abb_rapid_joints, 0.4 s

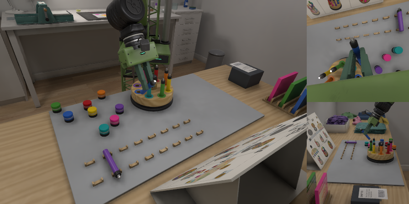R joints -1 32 108 53 25 96, 885 94 141, 37 35 -86, 63 -78 -4, 14. Torso joints 575. Base. Camera 1386 93 442, -82 3 -57, -1 100 6
MoveAbsJ [-0.8,32.1,108.3,53.0,25.2,96.4], vmax, fine, tool0;
g_MoveTo 14.1;
Set_torso [574.6];
Set_base [0.0,0.0,0.0];

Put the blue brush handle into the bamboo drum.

MoveAbsJ [2.1,29.5,115.6,84.8,28.4,62.2], vmax, fine, tool0;
g_MoveTo 0.0;
